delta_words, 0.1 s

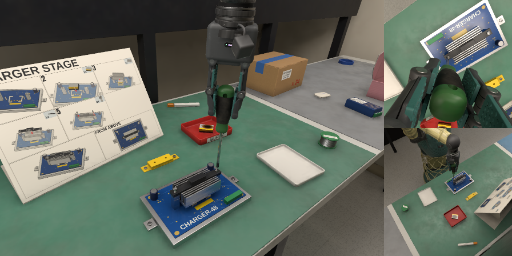R 69 198 434, -1 100 1, -98 -1 22, 31. Base. Camera 440, 1 51 86, 100 -3 0

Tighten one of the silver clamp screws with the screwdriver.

R right 3 away 1 ccw 28 close 9 B500500500
